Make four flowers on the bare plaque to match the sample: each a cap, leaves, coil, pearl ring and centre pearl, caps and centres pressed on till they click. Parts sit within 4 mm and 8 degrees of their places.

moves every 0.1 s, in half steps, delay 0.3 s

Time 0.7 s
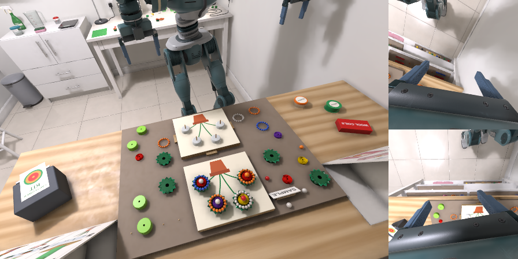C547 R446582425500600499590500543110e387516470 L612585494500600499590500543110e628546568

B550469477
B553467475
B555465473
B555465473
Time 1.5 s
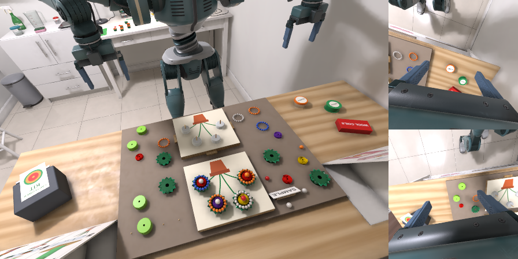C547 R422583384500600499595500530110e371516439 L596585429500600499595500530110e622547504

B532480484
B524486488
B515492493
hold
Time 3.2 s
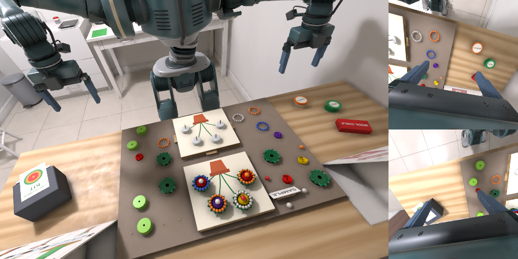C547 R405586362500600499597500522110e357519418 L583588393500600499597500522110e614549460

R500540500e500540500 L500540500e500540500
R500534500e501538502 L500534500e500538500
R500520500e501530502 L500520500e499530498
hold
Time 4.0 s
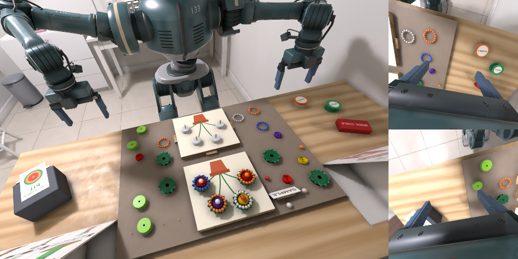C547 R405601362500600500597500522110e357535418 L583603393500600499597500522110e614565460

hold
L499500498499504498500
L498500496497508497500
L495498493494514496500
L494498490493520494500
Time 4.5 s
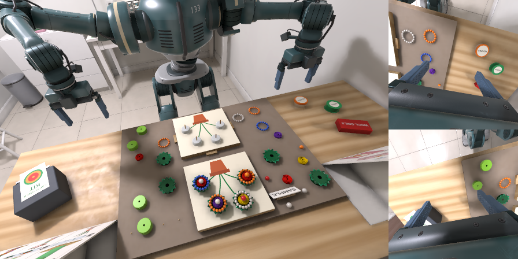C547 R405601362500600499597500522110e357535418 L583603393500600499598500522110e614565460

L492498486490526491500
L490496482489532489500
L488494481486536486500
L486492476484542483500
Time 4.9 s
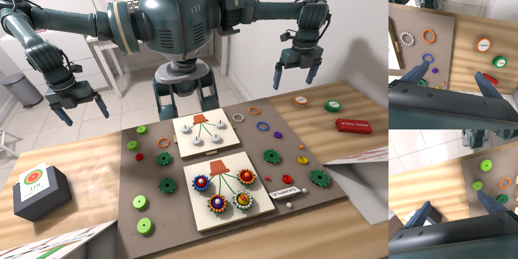C547 R405601362500600499597500522110e357535418 L582603391503600496599498512110e614565460

L483488470481548480500
L477480462475554476500
L475472450467552473500
L476462438457540475500
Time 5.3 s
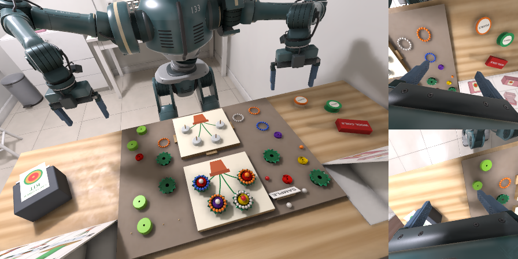C547 R405601362500600499597500522110e357535418 L579601387510598483598487486110e613565458

L483450429446520484500e504494509
L494438424437498500500e502490514
L503426425432486518500e504492524
L506420432432482529500e505492528
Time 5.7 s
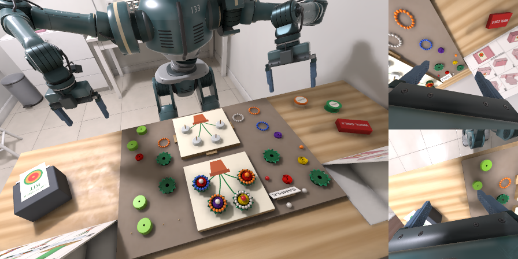C547 R405601361500600499597500522110e357535418 L574594374518585450581459460110e613565456

L507416443435484536500e502494525
L502414454438490539500e505492526
L496414465441500540500e502494532
L486412478443508541500e502496532
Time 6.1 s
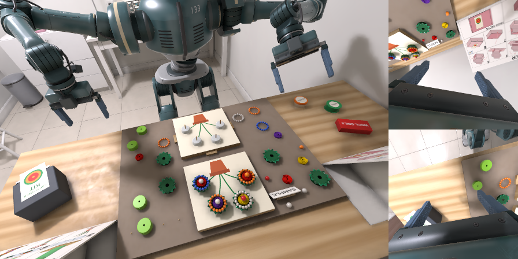C547 R405601362500600499597500522110e357535418 L574577359516553417590457490110e614563460

L476418490450518541500e502496530
L468424501455526538500e502496530
L459436511463534535500e500498530
L451450523474540531500e500498530
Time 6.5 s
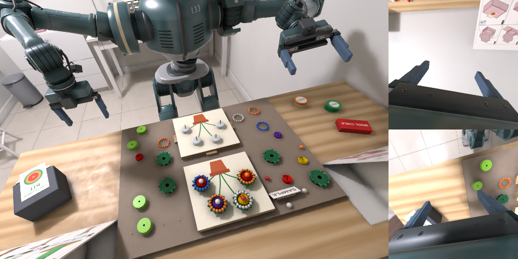C547 R405601361500600499597500522110e357535418 L572558352503516401599485501110e614562466

L444468532485546526500e500500530
L435486540492552518500e498500527
L427506543502554504500e499500518
L423524543505554487500e500498504
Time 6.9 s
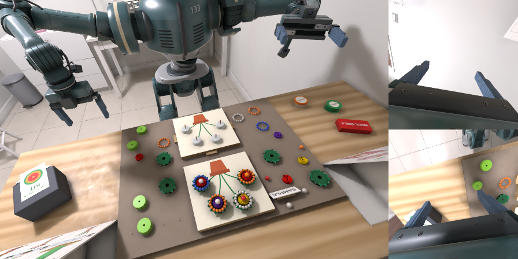C547 R405601361500600499597500522110e357535418 L562546356476490403597508475110e615561472

L420536542502554469500e501498487
L420556538501554450500e503498471
L429566536493554438500e504500457
L444576532489552433500e501502452
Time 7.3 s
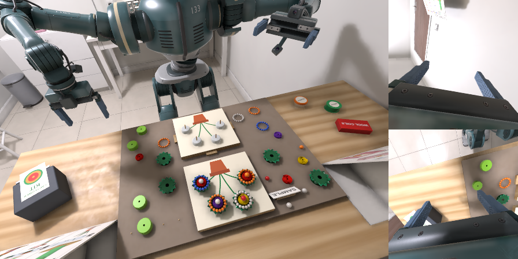C547 R405601362500600499597500522110e357535418 L549547364444490418582509443110e614561476

L463584531489550433500e499504451
Re499502498 L483586527492546434500e497506451
L500584522493542436500e494506455
L516584517496538439500e492504456
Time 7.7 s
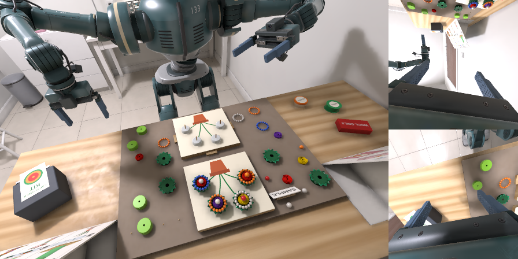C547 R405601362500600499597500522110e357535418 L533563373417523449545472415110e614561468

Re500500500 L530578514499536440500e492506456
L539570510501532441500e490508456
L546562507503528445500e493506462
Re501498502 L554552504504524448500e492506464
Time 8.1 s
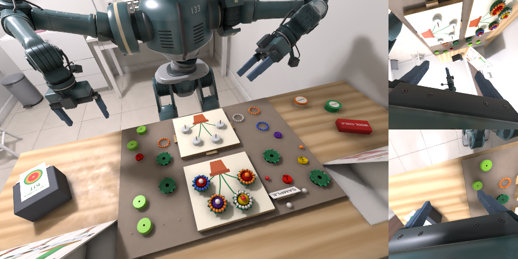C547 R405601362500600499597500522110e357535418 L534582377425560471500457410110e614562458

L556542500506520452500e490506465
L554534499506516456500e489508468
L554528499507514460500e490506472
L551520498506512463500e492502475
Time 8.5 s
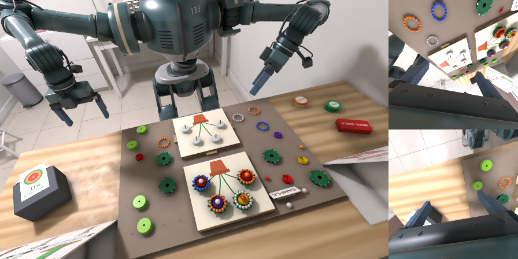C547 R405601361500600499597500522110e357535419 L545594378451586485465465413110e612564449

L547514498506510467500e489504474
L540506498507506471500e491506478
L535504501507504475500e493502483
L530506500506504478500e495506487
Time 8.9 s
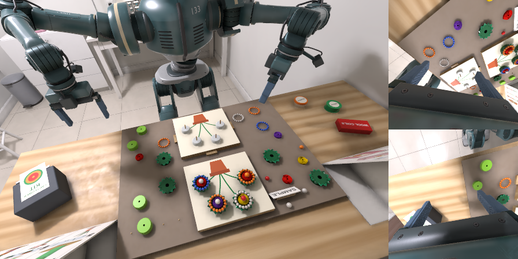C547 R405601362500600500597500522110e357535419 L556600377477597493449482416110e609565443

L525500498504504483500e495504489
L519500499504502488500e497502493
L513500501502502490500e498500494
Le499500498
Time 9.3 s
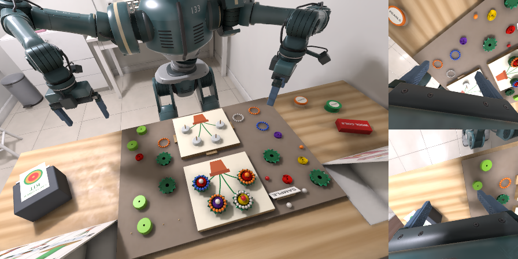C547 R405601362500600499597500522110e357535418 L563601377494600498444495417110e608566439

hold
L500500500
hold
hold
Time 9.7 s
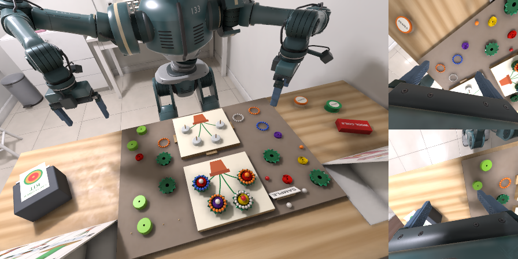C547 R405601361500600499597500522110e357535419 L566601377500600500443500418110e607566438

hold
R498500501500502500500
R494500500499508498500
R489502500499514498500
R485504500501518497500
R483504501500524496500
R481506501501528493500
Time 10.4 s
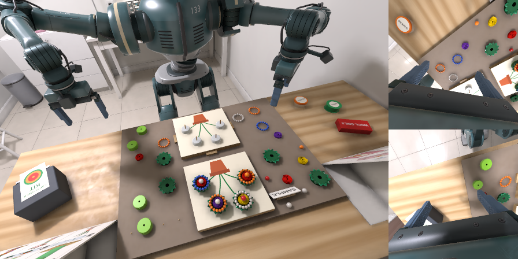C547 R405601362501600499598499518110e357536419 L566601377500600500443500418110e607566438

R484508502501532493500
R486512502503534492500
R490516502504536490500e487546510
R496518500504538490500e487560505
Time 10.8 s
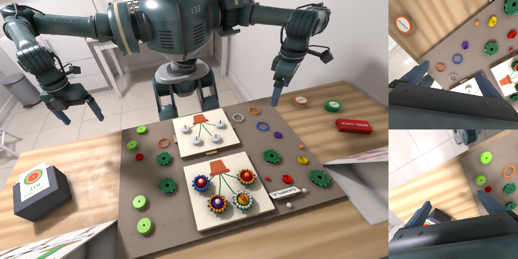C547 R401602362504600499600496503110e354541422 L566601377500600500443500418110e607566438

R504522498506538489500e490562502
R514524496509538490500e498560490
R524522494511536489500e502560484
R531522491511532491500e506560478 Le502500499
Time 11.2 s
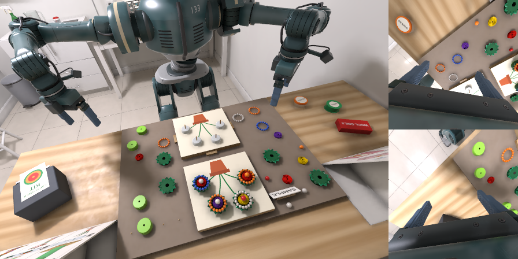C547 R399605362513599500595488471110e351550425 L566601377500600500443500418110e607566438

R538518488512530493500e512558467
R552514485511528495500e519556457
R556512483512526497500e525546451
R560504482510522498500e530534446
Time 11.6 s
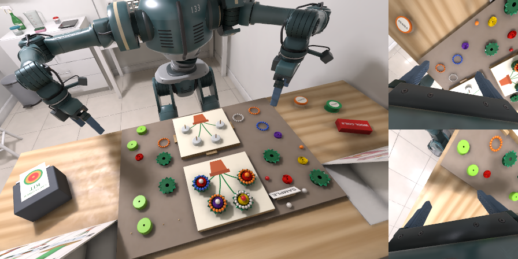C547 R404610360521598503583484447110e351564422 L566601377500600500443500418110e607566438

R561498481508520503500e533522443
R561494481507518506500e536516441
R560488482504516509500e537506443
R556484483502514510500e540498444
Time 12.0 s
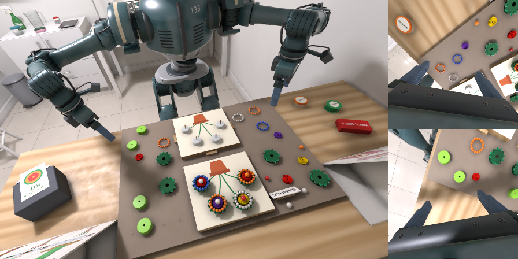C547 R417612357524597508571488431110e357574411 L566601377500600500443500418110e607566438

R551482483501514513500e540492446
R546480485499512513500e538486451
R540478486495510515500e536478457
R536478487493510514500e534476462
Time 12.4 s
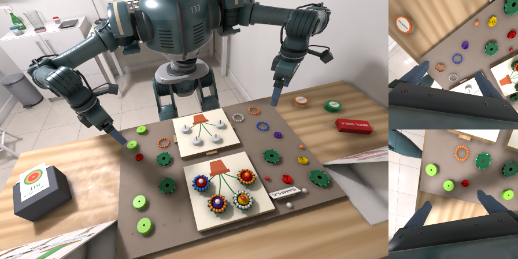C547 R429609353518598508563495423110e365575398 L566601377500600500443500418110e607566438

R530478489495510513500e530476468
R522480491494510511500e528476473
R518484490495508509500e522482480
R513488495496504506500e514488488
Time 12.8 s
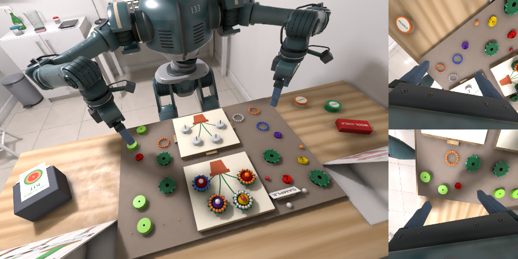C547 R438605350507600504557499418110e373571388 L566601377500600500443500418110e607566438

R509492496496502506500e510490492
Re505494496
R502498499
hold
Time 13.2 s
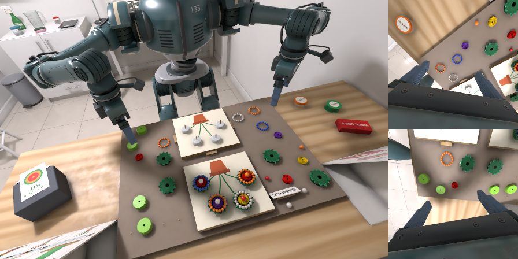C547 R441601348501600501552500415110e378567384 L566601377500600500443500418110e607566438

hold
R504494479502516495460 L508494482498500496460
R509492455503530492460 L515492459495500493460e492486480
R516508430504542490460 L522508434492500490460e484484468
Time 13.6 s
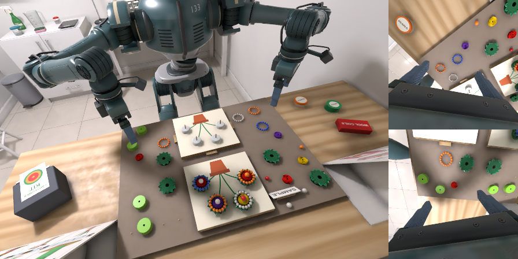C547 R442601348500600500552500415110e379566383 L566601377500600500443500418110e607566438

R521526415505552485460 L528526417491498489500
R522538408504556483465 L533538408490500487500
R522544406502556484500 L532546406490500487461
R522548408500556485500 L531548409490500487500
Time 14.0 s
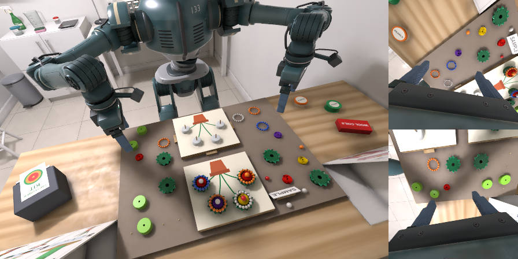C547 R445601337507600502530500405082e383567380 L570602367505600496443500418109e605564434

R522548408498556484500 L530550411490500487500
R522550408496556484500 L530550411489500485500
R520548409494556485500 L531550409489500485500
R521548411492558486500 L531550409490500487500
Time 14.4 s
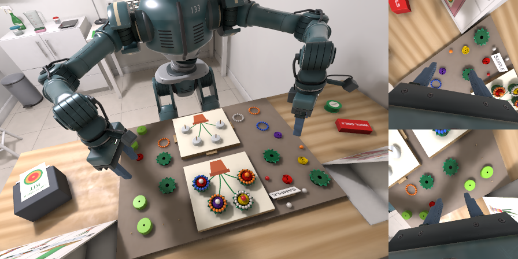C547 R449611316519598499488501401052e392571375 L576611347514598490443500418073e598566423

R522548413490556487500 L529548414490500487500
R520540422491548489500 L526540426491500489500
R514530440492536492500 L520530440492500490500
R508514466494520496500 L511516465
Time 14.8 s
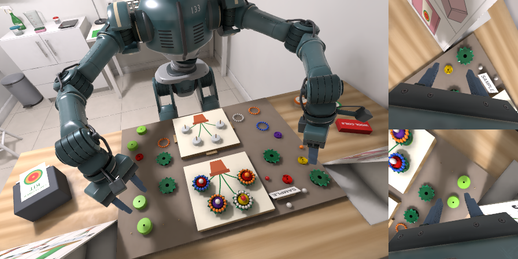C547 R453620299526596487452501412052e403575372 L582621329523596484444500417066e587569412

hold
hold
hold
R500502500
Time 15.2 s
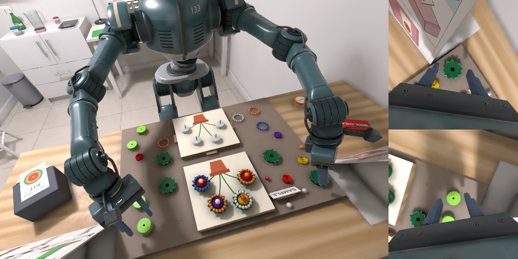C547 R456626286527593476430501428052e413576370 L586627317529594480444500417066e575571404

hold
R503510501
R503528501
R503538501
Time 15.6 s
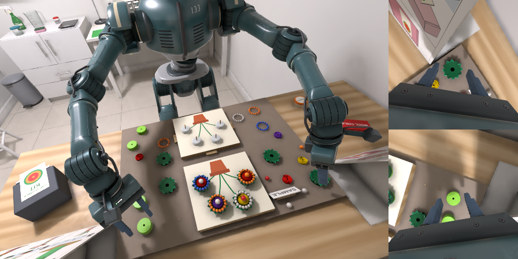C547 R456626286527593475430501428052e413576370 L586627317529593479444499417066e575571404

R501536502498502501500
R501524502
R500514500500500500500
R500508500
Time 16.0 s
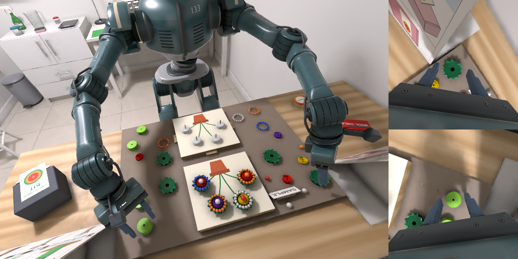C547 R457632286527593475430501428052e414579370 L586627317529593479444499417066e575571404

R500502500
hold
R499498498500500500478
hold
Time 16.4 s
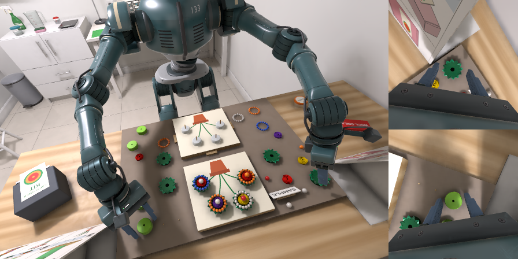C547 R457635287527593475430501428052e414580370 L586627317529593479444499417066e575571404

R500500500
hold
hold
hold
